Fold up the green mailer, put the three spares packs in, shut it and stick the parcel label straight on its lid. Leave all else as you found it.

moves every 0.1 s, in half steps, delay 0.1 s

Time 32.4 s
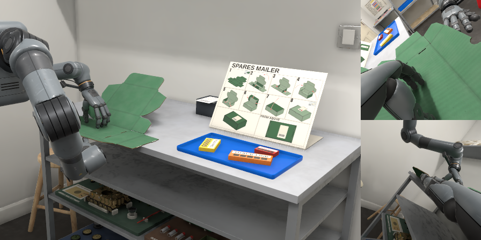C516 R411640597476581554467441574028t558603574i533643596m506653601r478641600e428566485 L413620660495600504421494561062t517493624i527415625m506413624r484413621e310577673

R536436528483480489500
R543444535480478487500r499505495 L498516500503500507500t500502500i501493500m500496501r500498500
R550452542480480487500 L498512498512500516500i501492499m500496500
R556462547480482487500r499507493e566450573 L498506498520500527500t500503500i501492499m500495500r500498500
R558480547482484487500r499508493 L499502496525498534500t500504500i501490499m500494500r500497500
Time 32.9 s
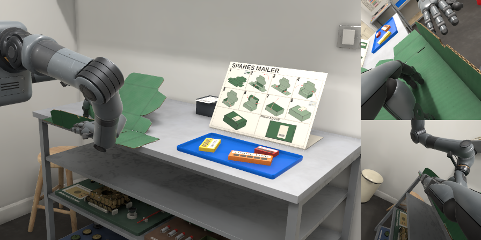C516 R421626604478592533447460575028t558603574i533643596m506653601r479638603e452545497 L413620660490599509421487560067t517494624i527412625m506410624r484412621e312577674

R556500545483486489500r499508492 L499502496525496536500t500503500m500496501
R547512537487488492500r499507491 L499502496523494534500t500505500i501488500m500493501r500494500
R536516528491490495500r499506492 L497502495520490531500t500502500i501490500m500496501r500497500
R524512518492496497500 L495504495518484529500t500506500i501486499m500492501r499494500
R515508508494500497500r500502496 L495506493514480526500t500503500i501488498r500497500
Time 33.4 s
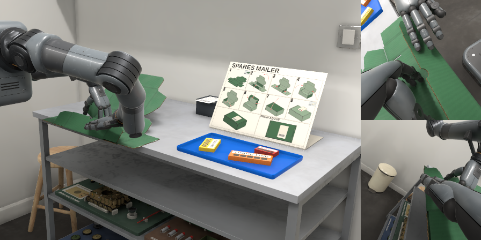C516 R433626612483596520434474571028t558603574i533643596m506653601r478648592e462543512 L413616659464590525425456549078t516499624i528406625m506403624r483406621e326571676

Rr500501498 L493508491509472522500t500506500i502484496m500492500r499494500
R507506505496502499500r500500501 L491510491506466517500t500504500i502484495
R509506505496502499500 L489512490502462510500t501506499i502483494m500491500r500495500
R510506503496500499500r500497504 L487512490499458506500t501503500i502485495
Rr501494508 L488514488498456502500t500505499i502484493m500491500r500495500
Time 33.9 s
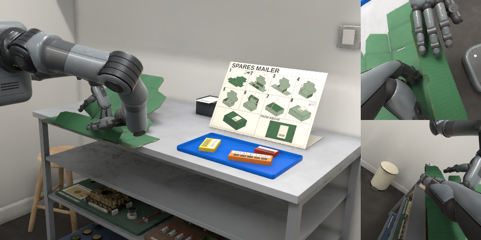C516 R434626612484597518433476570028t558603574i533643596m506653601r477651589e463543514 L412614657449584516419446524094t517507623i529397624m506397624r483399621e332571675

R509506505494502499500r501494508 L488516488498454498500t500501500i501491496m500494500r500498500
R510508503494502497500r501494507 L488516484497452493500t500504499i501494497m500491500r500495500
R510512501494502497500r501494506 L488518484498450490500i500503502m500491500
R512518502492504497500r501494507 L493518483500448490500i499505502m500491500
R514524504488504496500r501493507 L497518481501448492500i499507503
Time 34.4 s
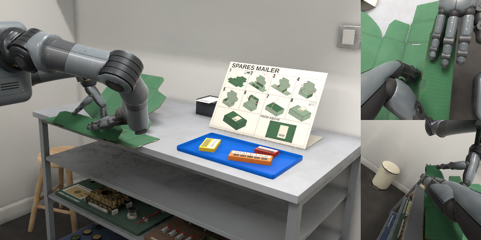C516 R435626613486597518431477569028t558603574i533643596m506653601r478648593e463542515 L410615652457590494411457486096t517512622i530388621m506393625r482393621e324577672

R517528505488502496500r501492507 L503520482501448494500
R517532505486502496500 L507520483501450494500
R517534507485504494500 L506522485501454494500m500495499
R517532507485504494500r502487514 L506522489501462494500m500496499
R514528504r502484519 L503518494500476500500m500498499
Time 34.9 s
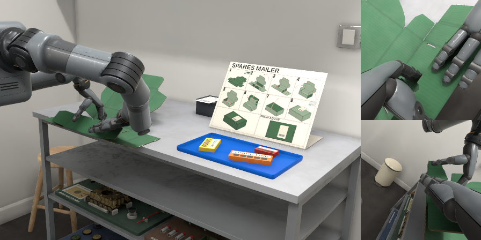C516 R437629614489598516430481568028t558603574i533643596m506654601r477653583e464544517 L412616646475595482422469446096t517513622i529394623m506388624r482393621e320584667

Rr502482522 L502516500m500500501
Rm500498502 Lm500502501
Rr503479525 Lm500503501
Rm500498503r502480525 Lm500503501
Rr503477526 Lm500504501
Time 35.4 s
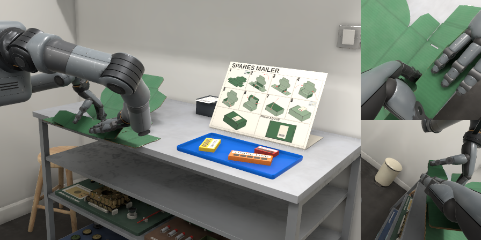C516 R437629614489598517429480568028t558603574i533643596m506654600r477653584e464544517 L412617645477596482425471441096t517513622i529394623m506388623r482393621e320586665

Rr503477526 Lm500505502
Rm500499500 Lm500506502
Rm500499500r503476526 Lm500507502
R507524497r503475526 Lm500508502
R492508485489510504500m500499501r503474527 Lm500508502
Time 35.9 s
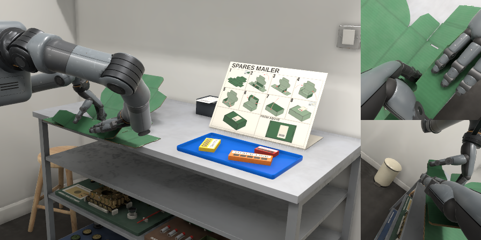C516 R437629614489598518429479568028t558603574i533643596m506653601r477651587e464544517 L412617646477596482425471441096t517513622i529394623m506389623r482393621e320586665

R478490468498514512500m500500501r503473527 Lm500509502
R472482457502514514500m500501500r503475522 Lm500509503
R469482451504512513500r502481514
R469492441505512509500r501494504 Lm500508503
R473506435503510507500m500500499r500501500 Lm500509502
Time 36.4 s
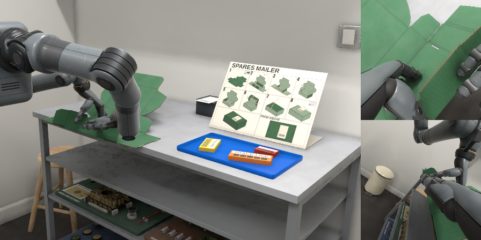C516 R430623605480595525438467572028t558603574i533643596m506653601r480624614e459540507 L413617646477596482425471441096t517513622i529394623m506391624r482393621e320586665

R483508455r499514490
Rm500500499r498516487
Rr498516486 Lm500507502
Rr499508492 Lm500506502
R500502500m500500501r499505495 Lt500499500m500505502
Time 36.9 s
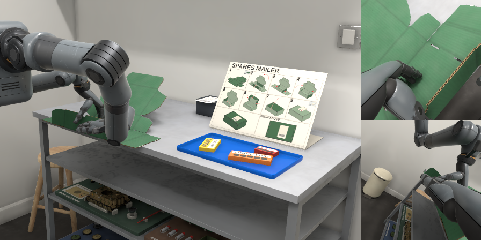C516 R427624598479594527442466574028t558603574i533643596m506653601r478641600e455535500 L413617646477596482425470441096t517514622i529394623m506395625r482393621e320585665

hold
R500502500 Lm500504501
hold
R500502500r500501499
Lt499499500m500503501
Rr500501499
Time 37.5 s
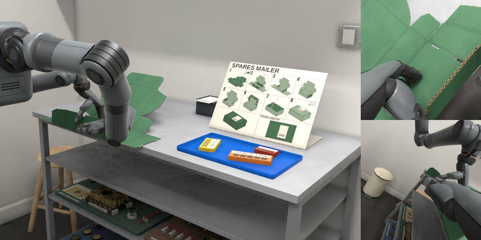C516 R427625597479594527442466574028t558603574i533643596m506653602r478645596e455535500 L413617646477596482425471441096t517513622i529394623m506395625r482393621e320585665

Rr500501499 Lm500502502
hold
hold
Lt500499500m500502501
Lt500498500
Lm500501501
Lt500498500m500501501
Lt500498501
Lm500500501
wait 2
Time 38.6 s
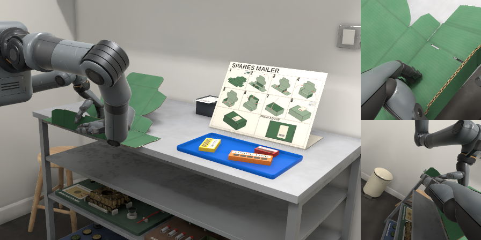C516 R427625597479594527442466574028t558603574i533643596m506653602r478646595e455535500 L413617646477596482425471441096t517510622i529394623m506394625r482393621e320585665

L498514498495490505500m500500501
L503514494495480505500t501498500m500499500
L501514496495484505500t501499500
hold
hold
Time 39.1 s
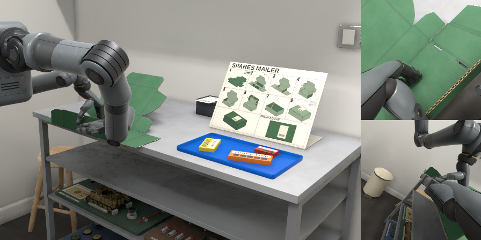C516 R427625597479594527442466574028t558603574i533643596m506653602r478646595e455535500 L414617645479596480431471434096t518508622i529394623m506394625r482393621e322587664

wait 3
Lt500499500
hold
hold
Lt499500500
hold
Lm500499501
hold
hold
R533476485497496495500
R566452467491490493500 Lm500498500
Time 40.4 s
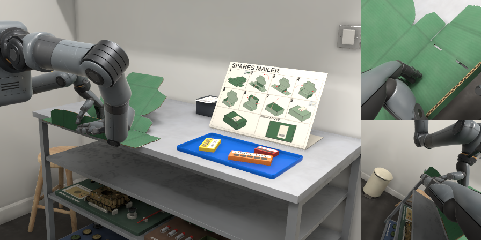C516 R427624597479594527441466573028t558603574i533643596m506653602r478646595e455535500 L413617645479596480431471434096t517509622i529394623m506393625r482393621e322587664

R578442463489488492500
R581446470489488492500
R589460487489492492500
R596476506489498490500
R600488519489502490500 Lt500499500
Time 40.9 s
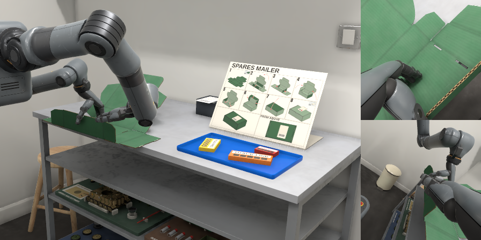C516 R450611590485598516433478571028t558603574i533643596m506653602r478646595e454518501 L413617645479596480431471434096t517509622i529394623m506393624r482393621e322587664

R601494525489504492500 Lm500499501
R596502533491506493500
R589512542491508493500
R577528552495512495500 Lm500498501
R569542563498516498500
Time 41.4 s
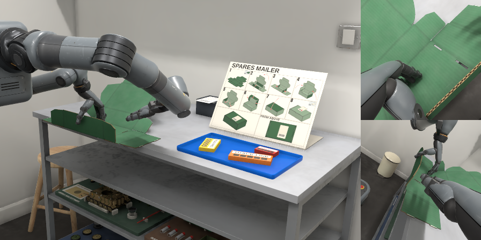C516 R476612598493599508435489576028t558603574i533643596m506653602r478646595e459531507 L413617645479596480431471434096t517508622i529394623m506393624r482393621e322587664

R562552568500520498500
R558554571500520498500 Lt501500500
R553548577500516498500
R546540584500510498500
R537532591
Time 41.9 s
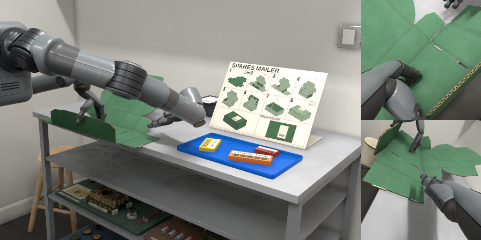C516 R491625616494599509448489585028t558603574i533643596m506653602r478646595e465550524 L413617645479596480431471434096t518508622i529394623m506393625r482393621e322587664

R523522590
R489512573
R457502544500498498500 Lt499500500
R445490500500488498500 L496514499
R452478467502476498500 Lm500497500
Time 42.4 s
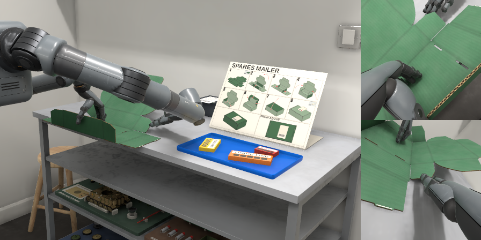C516 R489628634494599508447490584028t558603574i533643596m506653602r478646595e466557542 L413617645479596480431471434096t518509622i529394623m506394625r482393621e322587664

R457474465502468500500
R457470477500464500500 Lm500497500
R453468489500466500500
R446468496500472502500
R437470503500482502500
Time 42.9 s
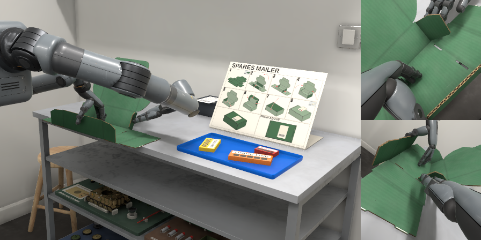C516 R476620627493599508425490566028t558603574i533642597m506653602r478646595e467551535 L414617645479596480431471434096t517509622i529394623m506393624r482393621e322587664

R432478510m500499500
R443492532m500499500
R461500547m500501498 Lm500496501
R477476529r500499501 Lt500499500m500497501
R490444499r500498502
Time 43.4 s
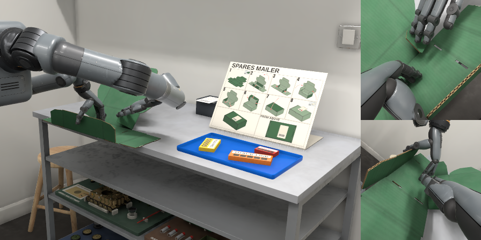C516 R462616633492599507422489562027t558603574i533643596m506652602r478646596e467550536 L413617645479596480431471434096t517509622i529394623m506393625r482393621e322587664

R492432472r500499501
R488434458501502504500r500499500
R483448441505506507500 Lm500496500
R477460426507510509500
R474464417506512511500r500501500
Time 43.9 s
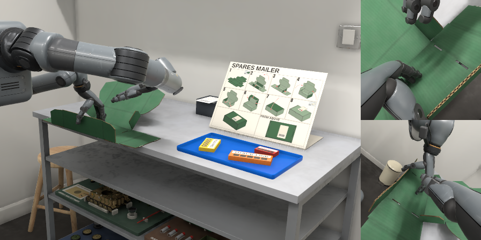C516 R458599622490599510424486564028t558603574i533643596m506653601r478643597e467540525 L414617645479596480431471434096t518508622i529394623m506393625r482393621e322587664

R475466423506512511500r500501500
R485480453 Lm500496499
R496496485r500500499
hold
Rr500502498
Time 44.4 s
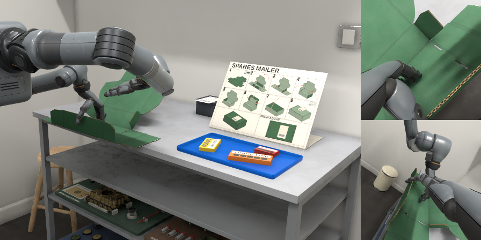C516 R453593609486598515429479568028t558603574i533643596m506653601r478643599e460527508 L413617645479596480431471434096t518508622i529394623m506392624r482393621e322587664

hold
Rr500502497
R502500502r500502497 Lm500496501
R504500503r500500499
Rr500499500
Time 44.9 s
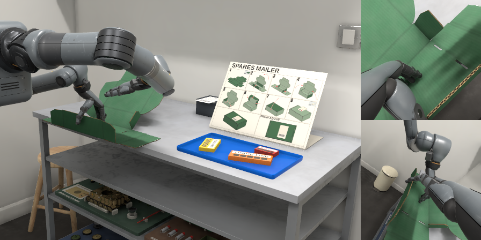C516 R453593609485598514429479568028t558603574i533643596m506653601r478645596e460527508 L413617645479596480431471434096t518508622i529394623m506393624r482393621e322587664

Rr500499501
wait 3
Rt502499501i500499502
Rt517484509i499492509m500495505r500498502
Rt522456528i497479519m500484514r501490510
Rt504427543i496470523m500469520r502480517
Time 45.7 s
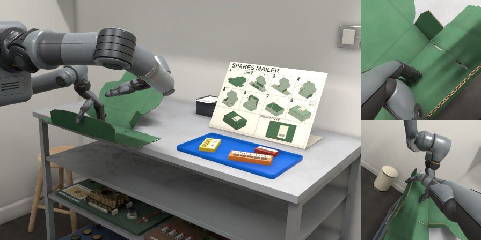C516 R454593609485598514429479568029t562601575i533641599m506652602r478644597e460527509 L413617645479596480431471434096t518508622i529394623m506393625r482393621e322587664

Rt463410542m500466516r503471520
Rt439422524i498484509m500471510r502479513
Rt450453507i499490504m500483504r502484508 Lm500496500
Rt474477498r501490504
Rt490491497r501493502
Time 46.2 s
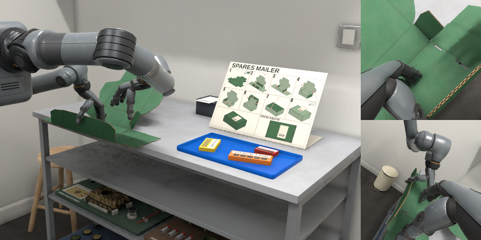C516 R454593609485598514429479568096t527496625i529609622m506610624r481614619e460527509 L413617645479596480431471434096t518508622i529394623m506393625r482393621e322587664

hold
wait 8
Lm500496499
hold
hold
Lm500496500
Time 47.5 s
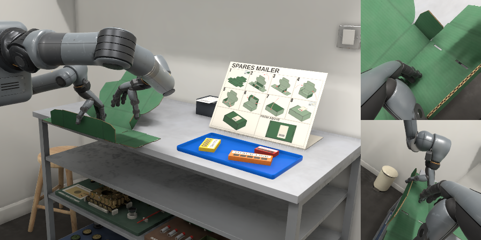C516 R454593609485598514429479568096t517487622i529606623m506607625r482607621e460527509 L413617645479596480431471434096t518508622i529394623m506393624r482393621e322587664

Rt500505502i500497502m500499500r500499500
R487510476500498500500t500507502i499493502m500495500r500495500
R471522441500494500500 Lm500496501
R459532421500492500500m500495500r500495500
R459536423500492500500t500502500i500499500m500499500r500496500
R470548447500494500500t500506501i500498500m500499500
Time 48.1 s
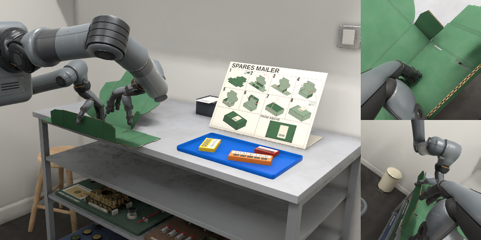C516 R448597599485598514427479565090t517494624i528599625m506602625r482602621e455518503 L413617645479596480431471434096t518508622i529394623m506393624r482393621e322587664

R481562477t499500500i500500499m500498500
R492568501498498502500
R500566512i500501500m500498500
R516546531t500499500e523562520
R535520550e524552526 L498514502m500496500
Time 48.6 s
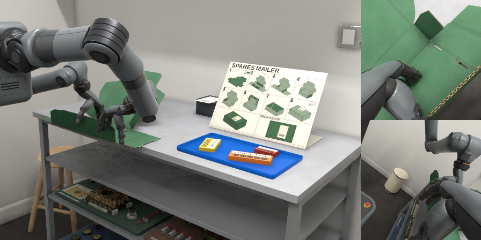C516 R443613592484598513425479563088t516495624i528599624m506600625r483599621e456524503 L413617645479596480431471434096t518508622i529394623m506393625r482393621e322587664

R545504563
R543500565 Lt499503501
R536498570r500501500 Lt499504500
R525500575 L496514497493500505500m500502501
R507500576r500505499 Lt500502500m500506502
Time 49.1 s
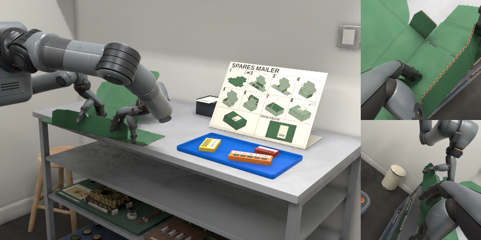C516 R453615607484598513425479563088t517495624i528599625m506600625r483595622e462538512 L414617645479596480431471433096t517511622i529394623m506385623r482393621e322587664

R486500577r499509499 Lm500510503
R465500570r499511498 Lm500512503
R447500559r499513498 Lm500514504
R432498536r499515498 L497516493m500514504
R425498515r499514498 Lm500512503
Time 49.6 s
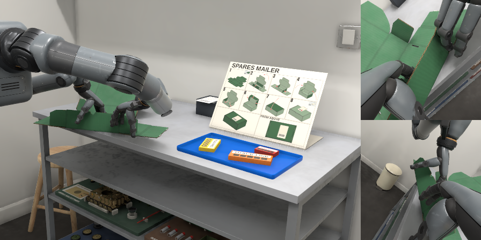C516 R448615624484598513425479563088t517494624i528599625m506600625r483594622e466546525 L414617646479596480432472433096t517513622i529394623m506388623r482393621e322587664

R447500504r499509498 Lm500509502
R478498501
R498474502r500502499
R504442503r500499500
R517438493r500498500 Lm500508503
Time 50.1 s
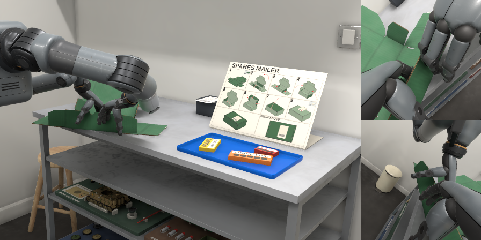C516 R437613626484598513425480563088t517495624i528599625m506600625r482606620e466545525 L414617646479596480431471433096t517513622i529394623m506393624r482393621e322587664

R534456477r500497501
R546478462r500495501
R556490454r500495501
R558496452
R556498452t500498500i500502500m500501500r500499501
